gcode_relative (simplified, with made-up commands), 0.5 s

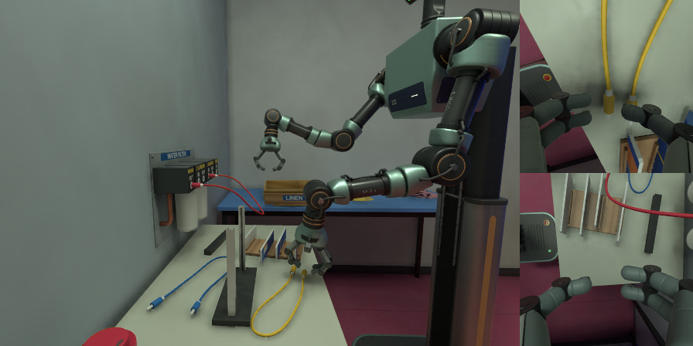R 591 -173 278, 7 25 -97, 100 -1 7, 31, tips 0 -25 129, 12 24 131, -12 23 130. L 477 200 32, 9 -16 -98, 95 -29 14, 31, tips 0 25 130, 12 -24 131, -12 -24 131. Base. Camera 574 906 408, 5 -99 -13, -100 -5 -1

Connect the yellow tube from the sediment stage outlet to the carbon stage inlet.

T1 G91 G1 X0.0 Y0.0 Z0.0 A0.0 B0.0 C0.0 S31.6
T2 G91 G1 X1.9 Y0.0 Z-4.3 A-0.5 B0.2 C0.5 S25.6
T2 M100 (thumb) 0.0 -6.6 -0.1
T2 M100 (index) 0.0 5.2 -0.3
T2 M100 (middle) 0.0 4.8 0.1
